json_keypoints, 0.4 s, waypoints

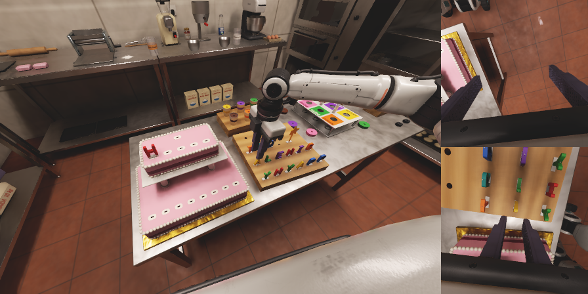R 461 -246 125, 0 0 -100, -100 -6 0, 30. L 393 411 320, 0 0 -100, 0 100 0, 128. Base. Head -15 48. Camera 146 -20 555, 65 -17 -74, -26 -97 0
{"right": {"points": [461.1, -246.5, 244.6, 485.6, -244.8, 124.5, 436.1, -248.0, 124.6]}, "left": {"points": [392.8, 410.8, 440.2, 392.6, 485.3, 320.5, 392.7, 337.3, 319.8]}, "base": [0.0, 0.0, 0.000], "head": [-0.261, 0.838]}

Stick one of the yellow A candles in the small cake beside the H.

{"right": {"points": [460.9, -262.1, 223.9, 485.8, -260.6, 104.0, 436.2, -263.7, 103.9]}, "left": {"points": [392.4, 411.4, 440.0, 392.4, 485.4, 320.0, 392.4, 337.4, 320.0]}, "head": [-0.263, 0.837]}
